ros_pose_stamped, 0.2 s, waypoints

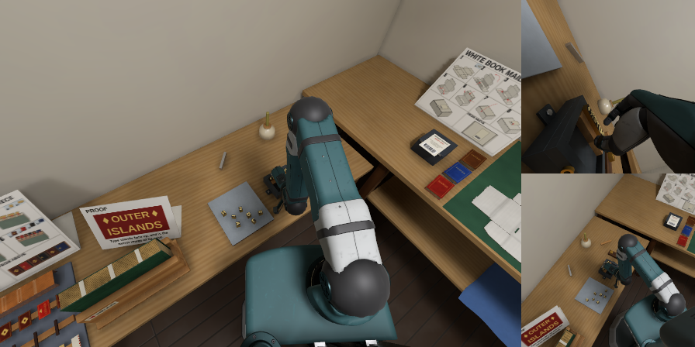R 533 64 65, 55 -21 -81, 77 49 41, 12, tips 15 27 124, 15 66 125, 6 43 74. Base. Head -2 58. Camera 9 171 923, 53 -2 -85, -3 -100 0
pose: {position: {x: 0.5334, y: 0.0636, z: 0.0653}, orientation: {x: 0.503, y: 0.806, z: 0.062, w: 0.306}}
gripper: {position: 0.0125}
thumb: {thumb_x: 0.0150, thumb_y: 0.0274, thumb_z: 0.1242}
index: {index_x: 0.0154, index_y: 0.0664, index_z: 0.1252}
middle: {middle_x: 0.0064, middle_y: 0.0434, middle_z: 0.0739}
base: {forward: 0.0000, left: 0.0000, turn_left: 0.000}
head: {pan: -0.034, tilt: 1.011}

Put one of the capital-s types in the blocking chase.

pose: {position: {x: 0.5316, y: 0.0690, z: 0.0779}, orientation: {x: 0.498, y: 0.828, z: 0.025, w: 0.258}}
gripper: {position: 0.0123}
thumb: {thumb_x: 0.0152, thumb_y: 0.0276, thumb_z: 0.1242}
index: {index_x: 0.0154, index_y: 0.0661, index_z: 0.1252}
middle: {middle_x: 0.0063, middle_y: 0.0434, middle_z: 0.0735}
